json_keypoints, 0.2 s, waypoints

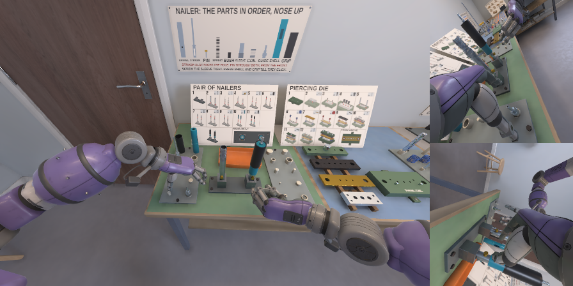R 434 -89 885, 87 37 -34, -39 92 0, 18, tips 15 24 124, 15 70 126, 6 44 74, -10 40 66. L 429 155 858, 2 -5 -100, -40 92 -6, 96, tips 15 12 123, 24 -103 125, 6 -106 126, -10 -40 66. Base. Head 10 42. Camera 176 14 1296, 73 13 -67, 17 -99 0
{"right": {"points": [330.3, -133.4, 925.4, 441.7, -106.6, 885.0, 426.8, -71.7, 884.9], "thumb": [15.1, 23.9, 124.2], "index": [15.4, 69.8, 125.8], "middle": [6.1, 43.8, 73.9], "ring": [-10.0, 40.3, 66.0]}, "left": {"points": [426.5, 161.3, 978.3, 406.3, 208.2, 855.2, 452.1, 101.9, 861.7], "thumb": [15.0, 12.3, 122.8], "index": [23.7, -102.9, 125.2], "middle": [6.3, -105.9, 125.5], "ring": [-9.8, -39.9, 66.0]}, "base": [0.0, 0.0, 0.000], "head": [0.173, 0.733]}

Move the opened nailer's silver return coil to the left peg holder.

{"right": {"points": [329.9, -132.5, 925.3, 441.6, -106.8, 885.0, 426.8, -71.4, 884.9], "thumb": [14.9, 24.0, 124.2], "index": [15.3, 69.5, 125.8], "middle": [5.9, 44.1, 73.7], "ring": [-9.9, 40.3, 66.1]}, "left": {"points": [426.5, 161.1, 978.3, 406.3, 208.3, 855.3, 452.2, 102.0, 861.6], "thumb": [15.0, 10.3, 123.8], "index": [23.7, -103.9, 125.2], "middle": [6.0, -106.6, 125.5], "ring": [-9.8, -39.9, 65.5]}, "base": [-0.8, -0.3, 0.000]}
